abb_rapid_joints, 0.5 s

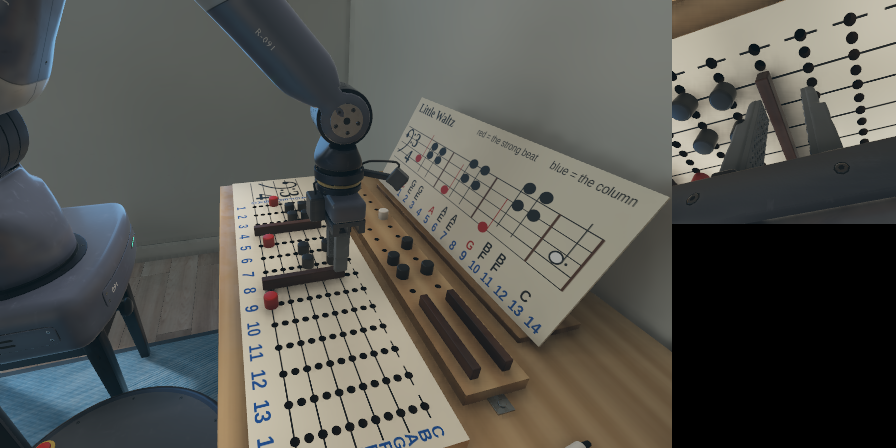R joints 5 45 93 0 42 -4, 495 -41 53, -1 0 -100, -1 -100 0, 30. Torso joints 506. Base. Camera 359 -481 383, 25 83 -50, 96 -28 1
MoveAbsJ [5.4,44.8,93.3,-0.1,42.3,-4.4], vmax, fine, tool0;
g_MoveTo 29.9;
Set_torso [506.4];
Set_base [0.0,0.0,0.0];

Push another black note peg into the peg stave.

MoveAbsJ [2.0,55.6,71.0,0.0,53.6,-1.2], vmax, fine, tool0;
Set_base [0.1,0.0,0.0];
